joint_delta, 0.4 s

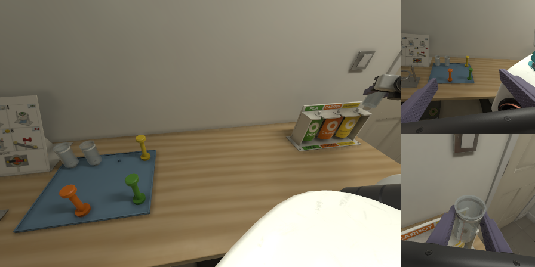R joints 129 115 -81 53 -130 53 -2, 108 -1013 1115, 30 -82 -50, -94 -34 0, 47. L joints 121 128 -36 130 -18 87 12, 149 272 1325, 68 -65 -34, -61 -76 25, 128. Torso joints 385. Base. Head -43 36. Camera 134 -60 1370, 59 -55 -59, -68 -73 0

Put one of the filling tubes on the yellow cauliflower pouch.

R506451466426515458498496 B500500500
